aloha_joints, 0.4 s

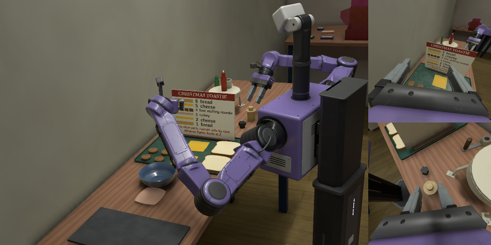R joints 141 85 52 124 108 83 -75, 404 -215 100, 6 67 -74, 100 -8 0, 42. L joints 145 107 71 124 112 69 -55, 429 303 265, 60 -75 -27, -80 -59 -13, 94. Torso joints 608. Base. Camera -663 1327 844, 64 -65 -41, -73 -67 -9
[2.534, 1.871, 1.233, 2.157, 1.961, 1.210, -0.954, 1.00, 2.455, 1.488, 0.913, 2.157, 1.885, 1.455, -1.307, 0.44, 0.608, 0.000, 0.000, 0.000]

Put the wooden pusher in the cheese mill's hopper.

[2.534, 1.871, 1.232, 2.156, 1.961, 1.210, -0.954, 1.00, 2.424, 1.459, 0.895, 2.180, 1.900, 1.369, -1.271, 0.44, 0.608, 0.000, 0.000, 0.000]
